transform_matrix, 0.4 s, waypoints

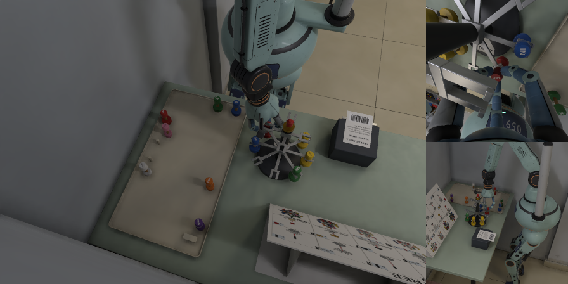R 300 90 879, -8 23 -97, -28 -94 -20, 18, tips 0 -16 146, 14 8 146, -16 9 146. Base. Camera 770 129 1677, -41 -20 -89, -32 95 -7
matrix: 0.956 -0.283 -0.082 0.300 -0.258 -0.937 0.234 0.090 -0.143 -0.203 -0.969 0.879; gripper: 0.018; thumb: 0.000 -0.016 0.146; index: 0.014 0.008 0.146; middle: -0.016 0.009 0.146
base: 0.000 0.000 0.000

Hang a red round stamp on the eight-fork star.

matrix: 0.956 -0.283 -0.081 0.302 -0.258 -0.937 0.236 0.090 -0.142 -0.205 -0.968 0.875; gripper: 0.003; thumb: 0.000 -0.010 0.143; index: 0.006 0.003 0.142; middle: -0.009 0.004 0.142
